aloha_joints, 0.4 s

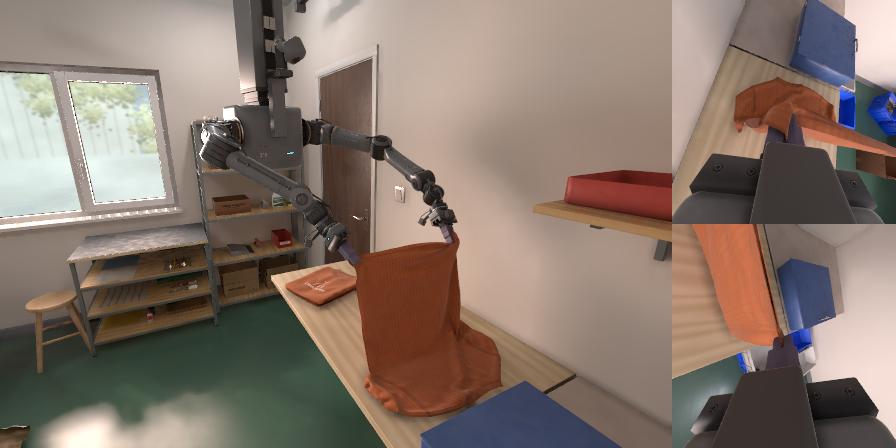R joints 83 25 -118 84 -20 -38 54, 675 -94 1190, 75 14 -65, 66 -22 72, 3. L joints 78 32 -113 45 -16 14 113, 779 305 1187, 64 -31 -71, -20 -95 24, 7. Torso joints 742. Base. Camera 1376 -764 1587, -73 62 -27, 65 76 -2
[1.365, 0.553, -1.969, 0.787, -0.271, 0.243, 1.980, 0.07, 1.457, 0.437, -2.064, 1.469, -0.341, -0.657, 0.951, 0.03, 0.742, 0.000, 0.000, 0.000]

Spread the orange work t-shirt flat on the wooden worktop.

[1.400, 0.577, -1.973, 0.836, -0.292, 0.226, 1.987, 0.00, 1.480, 0.452, -2.045, 1.499, -0.379, -0.659, 0.966, 0.00, 0.728, 0.000, 0.000, 0.000]
